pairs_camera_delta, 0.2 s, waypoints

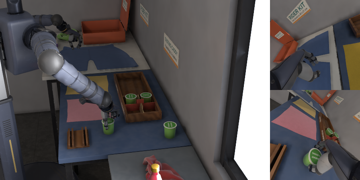R -128 159 1741, 2 88 48, 18 -48 86, 48, tips 15 15 124, 24 78 125, 6 78 125, -10 40 62, -21 39 56. L -386 -278 2358, 1 90 44, -77 29 -57, 22, tips 15 -28 124, 24 -66 125, 7 -65 125, -10 -40 66, -22 -39 59. Base. Camera 960, -1 -90 -44

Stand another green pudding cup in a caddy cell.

R: position x=+0 y=-18 z=-9 rotation rx=+0.1 ry=+0.0 rz=-0.2 grip=-14 thumb thumb_x=+1 thumb_y=+14 thumb_z=-2 index index_x=+0 index_y=-9 index_z=-1 middle middle_x=+0 middle_y=-8 middle_z=-2 ring ring_x=+0 ring_y=+0 ring_z=-3 little little_x=+0 little_y=+1 little_z=-3 | L: position x=+1 y=+0 z=+0 rotation rx=+0.1 ry=-0.5 rz=+0.2 grip=+1 middle middle_x=+0 middle_y=+0 middle_z=+0 ring ring_x=+0 ring_y=+0 ring_z=-2 little little_x=+0 little_y=+0 little_z=+0 | base forward=+0 left=+0 turn_left=+0.0
